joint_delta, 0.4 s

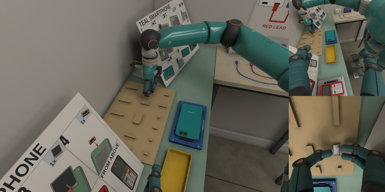R joints 109 76 -72 83 -84 90 -56, 589 -328 14, -1 0 -100, -2 -100 0, 20, tips 0 -19 129, 12 18 130, -12 18 130. L joints 70 65 4 120 -53 84 -123, 387 122 217, -12 -85 -51, -97 20 -11, 126, tips 0 75 145, 12 -74 147, -12 -74 147. Torso joints 335. Camera 430 236 536, 23 -69 -68, -95 -30 -2

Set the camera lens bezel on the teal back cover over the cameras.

R498499500500499498501492t500504500i500496500m500496500
